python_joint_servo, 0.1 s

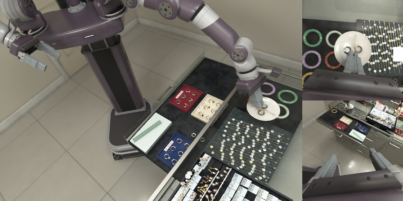R joints 6 -6 34 138 93 47 -1, 314 -50 269, 29 71 -64, 95 -15 27, 94. L joints 50 93 -8 40 12 29 158, 502 681 27, 36 27 -89, 61 -79 0, 2. Torso joints 860. Camera 962 385 699, -64 -11 -76, 7 98 -20
right.servo_j([0.109, -0.111, 0.586, 2.410, 1.630, 0.829, -0.024])
right.gripper.move(0.094)
left.servo_j([0.874, 1.619, -0.139, 0.705, 0.213, 0.507, 2.757])
left.gripper.move(0.002)
torso.move(0.860)

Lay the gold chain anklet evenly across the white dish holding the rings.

left.servo_j([0.873, 1.621, -0.139, 0.704, 0.212, 0.508, 2.759])
left.gripper.move(0.016)
